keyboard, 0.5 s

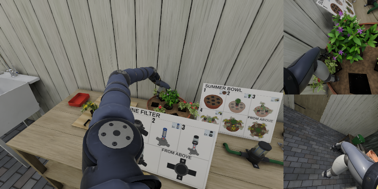R 406 283 -614, 2 100 5, 82 1 -57, 86, tips 15 -4 124, 21 97 126, 4 97 125, -13 98 122, -28 98 106. L 161 524 720, 0 100 -3, -98 -1 -21, 77, tips 15 -1 124, 21 -93 126, 4 -93 126, -13 -93 122, -27 -92 108. Base. Head 70 35. Camera 651, 0 57 82, 100 0 0

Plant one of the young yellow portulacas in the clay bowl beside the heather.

L> a3 r67 w2 q1 z5 thumb 0 -3 0 index 0 3 0 middle 0 3 0 ring 0 3 0 little 0 2 1
